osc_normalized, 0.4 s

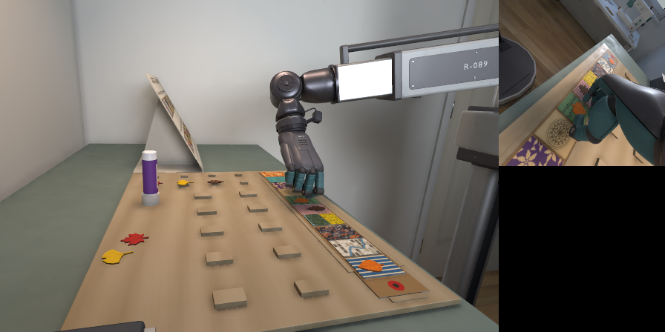R 551 -137 884, 0 -16 -99, -2 99 -16, 13, tips 17 25 104, 18 69 105, 6 37 87, -8 32 78, -18 33 71. Base. Camera 880 365 1100, -37 -89 -26, -93 36 5

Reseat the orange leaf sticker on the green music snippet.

[0.005, 0.008, -0.004, 0.029, 0.016, 0.395, 0.72, 0.000, 0.000, 0.000, 0.000, 0.000, 0.000, 0.000, 0.000, 0.000, 0.000, 0.000, 0.000, 0.000, 0.000, 0.000, 0.000, 0.000, 0.000]
